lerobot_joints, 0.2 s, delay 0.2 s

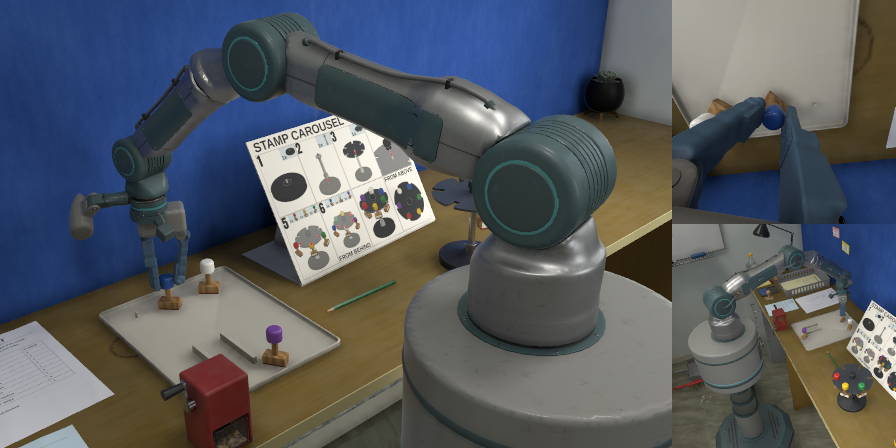R joints -17 72 57 -1 50 36, 718 203 64, 0 -1 -100, 33 94 -1, 24. Torso joints 260. Base. Camera -465 636 755, 74 -52 -43, -58 -81 -1
{"j1.pos": -16.6, "j2.pos": 72.2, "j3.pos": 57.2, "j4.pos": -0.6, "j5.pos": 50.3, "j6.pos": 36.5, "grip.pos": 27, "t1.pos": 259.8, "forward.pos": 0.0, "left.pos": 0.0, "turn_left.pos": 0.0}

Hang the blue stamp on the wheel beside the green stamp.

{"j1.pos": -16.4, "j2.pos": 70.3, "j3.pos": 58.9, "j4.pos": -0.6, "j5.pos": 50.5, "j6.pos": 36.2, "grip.pos": 0, "t1.pos": 259.8, "forward.pos": 0.2, "left.pos": 0.2, "turn_left.pos": 0.0}
